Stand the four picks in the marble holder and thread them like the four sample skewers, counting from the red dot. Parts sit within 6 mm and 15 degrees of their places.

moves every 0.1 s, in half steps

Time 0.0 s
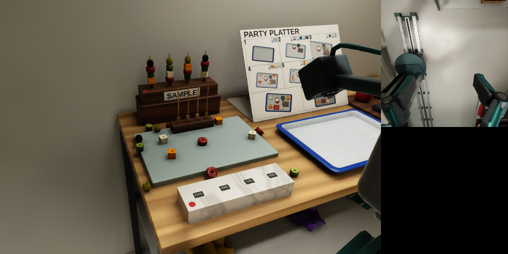C531 R530546273500600500593500538096e518499253

hold
B503500500
B511500500
B523500500
B535499500
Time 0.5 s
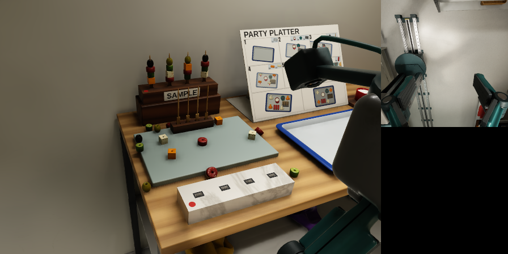C531 R528546278500600500593500538096e517499257

B545499501
B553500501
B559500501
B564499500
B566499500
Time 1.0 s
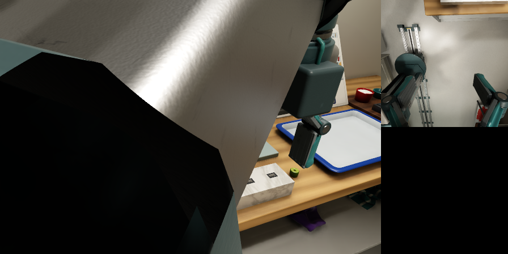C531 R517546304500600500593500538096e506499284

B567499500
B565499501
B562499501
B556499501
B548499500
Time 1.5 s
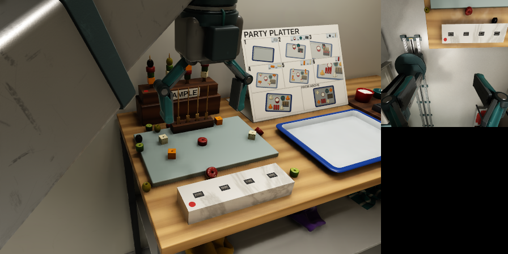C531 R505546336500600500592500538096e493499316

B539500500
B529500500
B518499500
hold
hold
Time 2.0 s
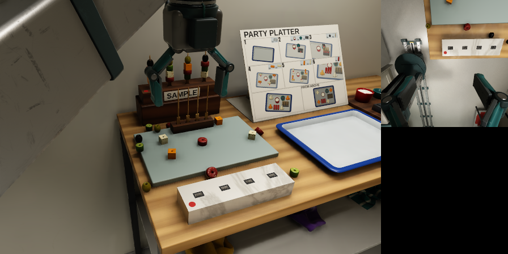C531 R500547349500600500592500538096e488499329

hold
hold
hold
hold
hold
R500502504500502500494
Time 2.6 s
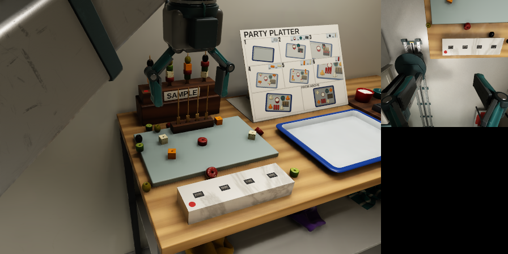C531 R500546348500600500592500538096e488499328

R499506520500512500500
R496510540500524500486
R494516560500536500500
R491520574500544500487
R491522578500550500500
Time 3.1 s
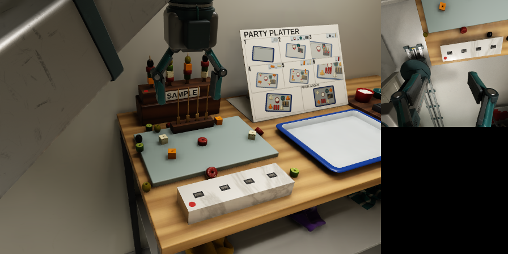C531 R499548354500600500597500525081e488501336

R491522580500552500490
R492522582500552500500
R492522582500552500490
R490522583500550500500
R490522583502550499490
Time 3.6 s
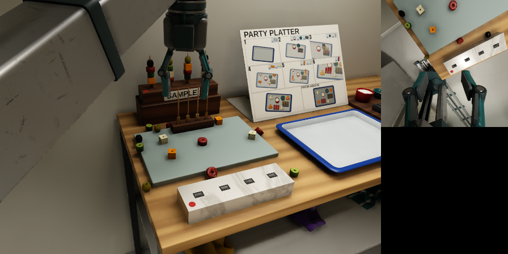C531 R498553372500600499599500486060e487504351

R490522583502550499500
R492522582502552499489
R490522583500552500500
R490522583500552500490
R491522580501550502500
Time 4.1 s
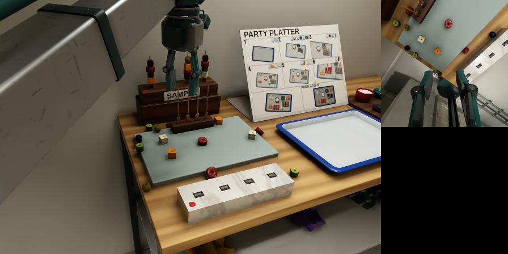C531 R496557387500600500590499456042e486508367

R491522580501550502490
R492522582502550499500
R490522583500552500489
R490522583500552500500
R490522583500552500495
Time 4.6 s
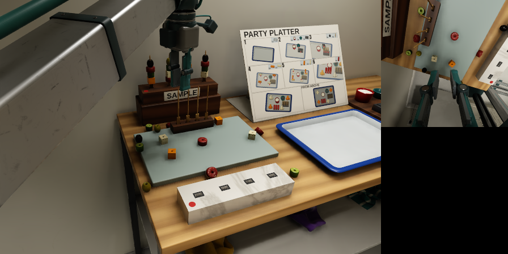C531 R494562405500600499566500425021e486511383

R490522583502550499500
R491522580502548499500
R493518567502540499500
R494514553500530500500
R497508533
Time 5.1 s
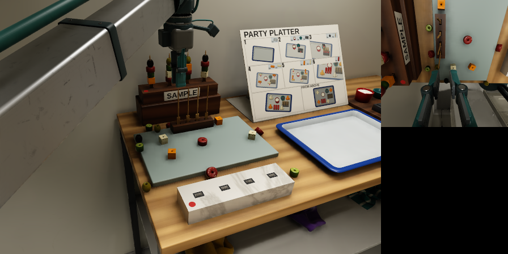C531 R493566420500600500540500408018e485514397

R498504518500508500500
hold
hold
hold
R500532500
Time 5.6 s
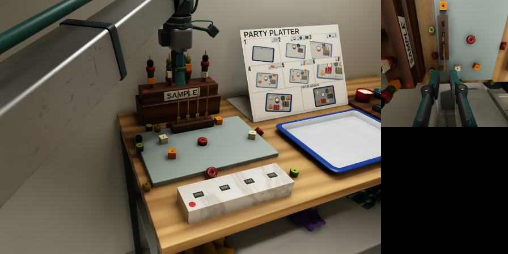C531 R492566422500600500537500407018e484515399

R501568502500500500496
R501606502
R501624502500500500495
R501616502
R500594500500500500487
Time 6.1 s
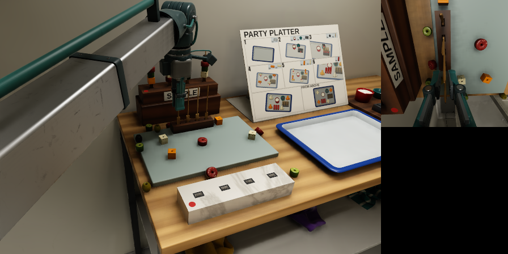C531 R493587422500600500537500407012e484531399

R500560500
R500534500
hold
hold
hold
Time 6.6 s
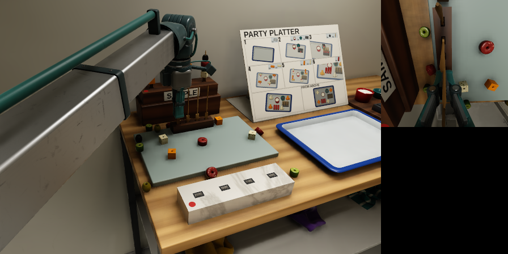C531 R493592422500600500536500407003e485538399

hold
hold
R500474500
R500438500
R501394497
R500368489
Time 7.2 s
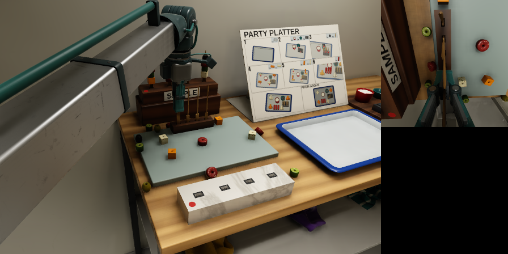C531 R493587422500600500537500407002e484531399

R504362471
R510370447
R516388417
R522410392
R525434373
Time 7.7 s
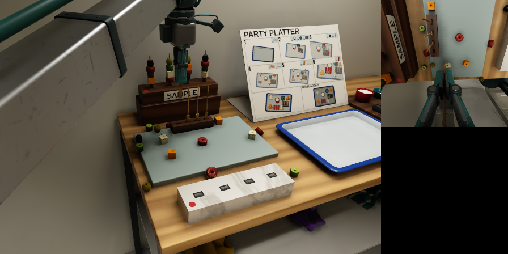C531 R495560411500600500537500407002e486509388

R526452362
R526460358
R527466355500502500500
R527466355
R527468355
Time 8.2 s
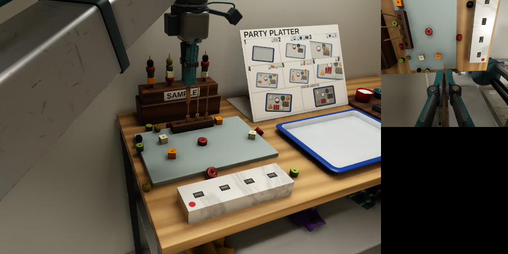C531 R499552386500600500536500407002e490502361

R527468355
R528478357
R525512373
R521556394
R513600431
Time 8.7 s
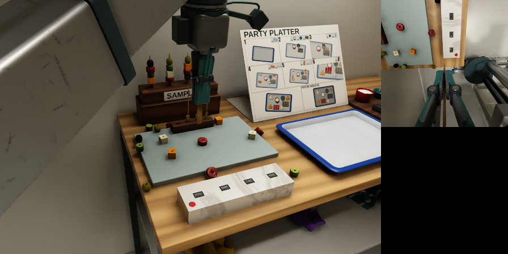C531 R505550356500600501536501407002e493502336

R506628464
R501642487
R500642496
R500624500
R500598500
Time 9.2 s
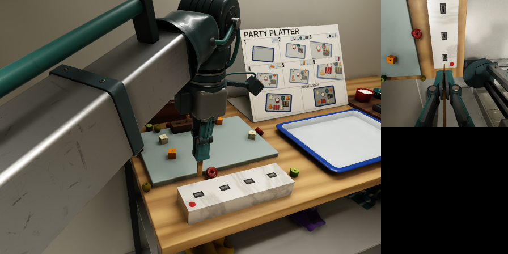C531 R506574351500600500536500407002e493525331

R500560500
hold
hold
hold
R500502500
hold
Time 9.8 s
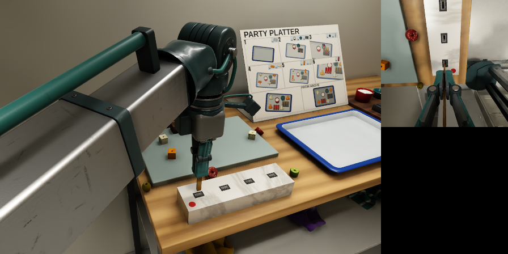C531 R506584351500600500536500407002e493532331

hold
R499508498
R499518498
R499528498
R500534500
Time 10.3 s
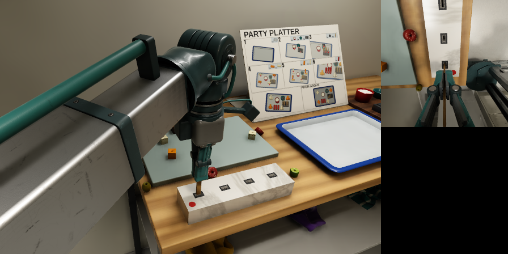C531 R506587351500600500536500407002e493534330

R500540500
R500542500500500500512
R500534500
hold
hold
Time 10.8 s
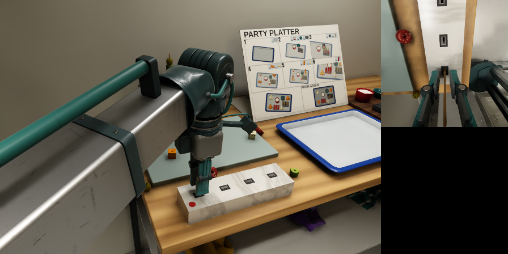C531 R506594351500600500536500407018e493540330

hold
hold
hold
hold
hold
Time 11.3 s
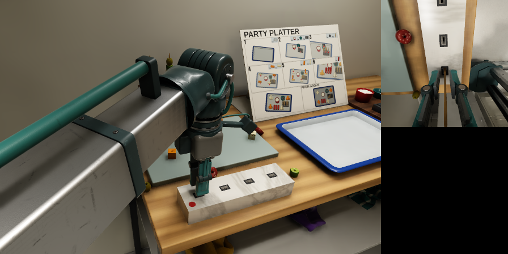C531 R506594351500600500536500407018e493540330

hold
R500472500
R500440500
R500402500
R501380502
R500370511
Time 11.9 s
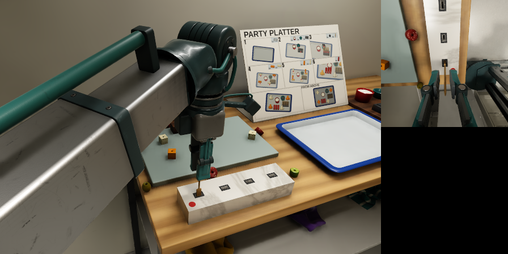C531 R506584351500600500536500407018e493529330

R497374527
R494406564
R490446600
R488480628
R486498642
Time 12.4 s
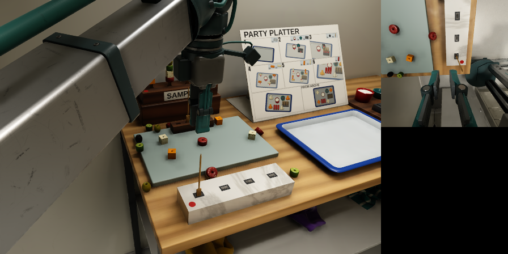C531 R505564364500600500536500407018e493514344

R487504643
R487506643
R487506643
R485506642
R486508642
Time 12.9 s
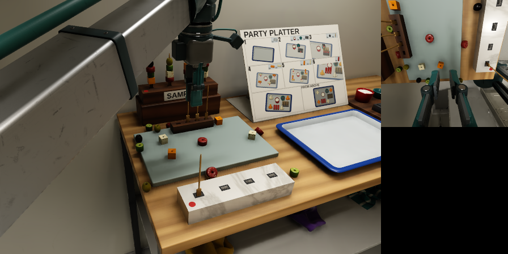C531 R502565393500600499536499407018e492514371

R486508642
R488508639
R487506631
R490504604502498499500
R494504575
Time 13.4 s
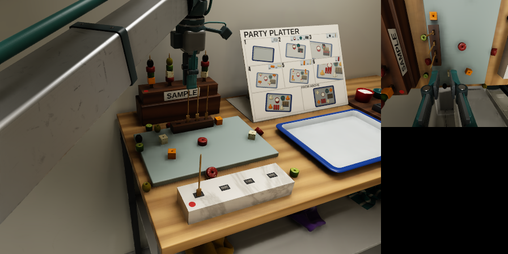C531 R500566420500600499536499407018e491515397

R496502542
hold
hold
hold
hold
R500532500
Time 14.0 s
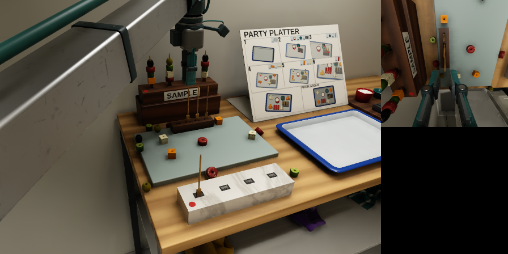C531 R499567425500600500537500407018e491515402

R500566500500500500496
R500604500
R500620500500500500495
R499614498
R500594500500500500487
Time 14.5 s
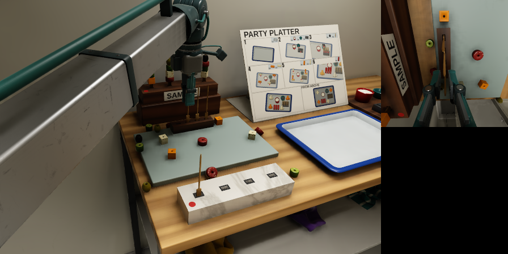C531 R499585425500600500537500407013e491531402

R500560500
R500534500
hold
hold
hold
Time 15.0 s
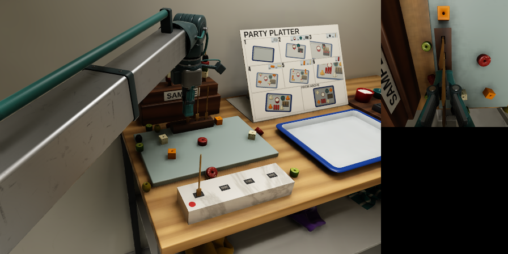C531 R499592425500600500536500407003e491537402

hold
hold
R498474501
R500438500
R501394497
R504368488
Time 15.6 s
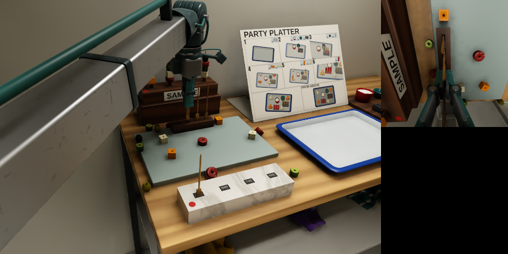C531 R499582425500600500537500407002e491531402

R511372462
R521390430
R530428397
R537466375
R541502363
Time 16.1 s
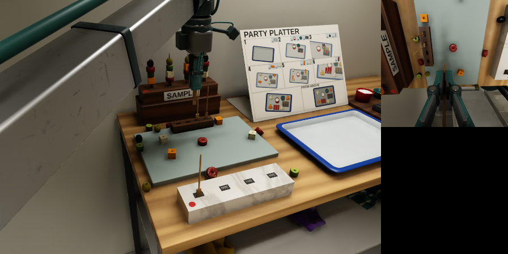C531 R504565408500600500536500407002e494514388

R543518358
R545526355
R543528356
R545530357
R543532358
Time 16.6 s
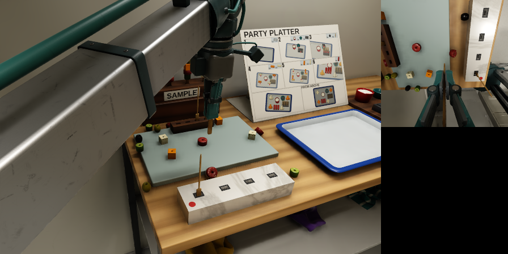C531 R513570379500600500536500407002e500518361

R542538361498502501500
R540548368
R531564399
R520574433
R511560466
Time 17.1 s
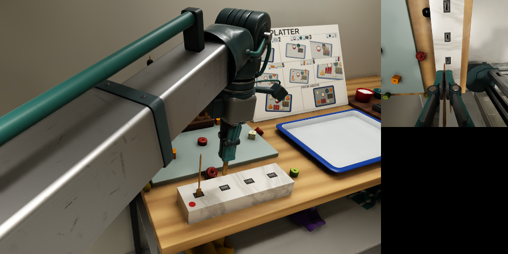C531 R519580359500600500536500407002e506528338

hold
R502512495
hold
hold
R499508498
R499518498
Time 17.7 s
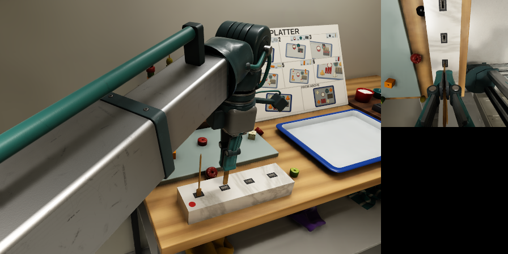C531 R520585357500600500536500407002e506532337

R499528498
R500534500
R500540500
R500542500502500499512
R500534500
